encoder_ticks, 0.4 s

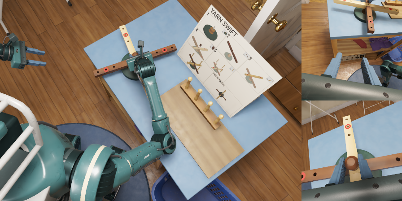R joints 39 33 -30 98 -128 66 -4, 598 -161 107, 60 45 -66, 60 -80 1, 28. L joints 25 63 -17 119 -88 66 -26, 446 218 157, 37 -65 -67, -87 -49 -1, 45. Torso joints 308. Base. Camera 68 -382 1074, 32 9 -94, 27 -96 0
2496,2428,1705,3160,596,2800,1997,28,2329,2769,1853,3405,1051,2793,1757,45,308,0,0,2048

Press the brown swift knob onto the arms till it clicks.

2499,2429,1704,3158,599,2807,1997,0,2330,2769,1853,3405,1051,2794,1757,45,307,0,0,2048
